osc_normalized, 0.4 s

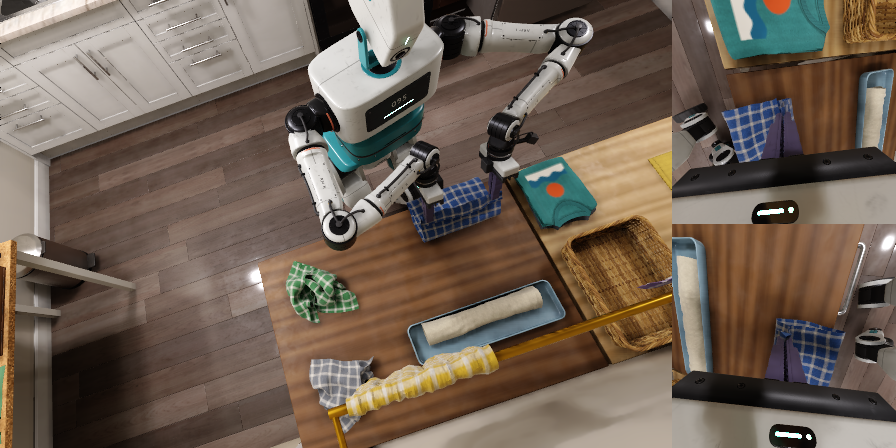R 381 -47 892, 33 -8 -94, -91 24 -34, 3. L 435 162 892, 32 -8 -94, 91 -23 33, 2. Base. Camera 647 -384 1976, -36 7 -93, 53 84 -14

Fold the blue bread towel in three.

[-0.208, 0.059, -0.130, -0.030, -0.086, -0.001, 0.95, -0.216, 0.055, -0.132, -0.029, -0.088, -0.008, 0.95, 0.000, 0.000, 0.000]
